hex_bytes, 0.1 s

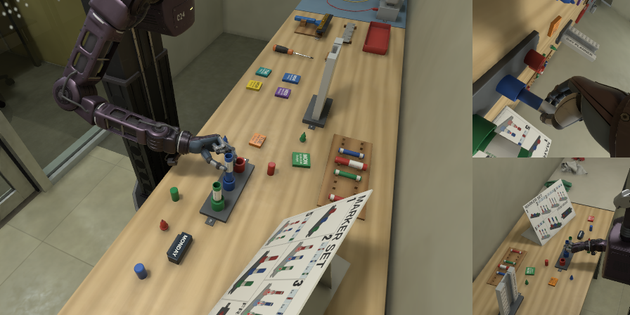R -11 590 531, 68 21 -70, 72 -2 69, 17, tips 13 24 104, 20 53 106, 5 53 105, -9 35 47, -18 35 43. Base. Camera 695, 1 73 69, 100 -2 0

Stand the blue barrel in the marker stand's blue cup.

8597F9813800800800FA7800800800800800800800800800800800800800800800800800800
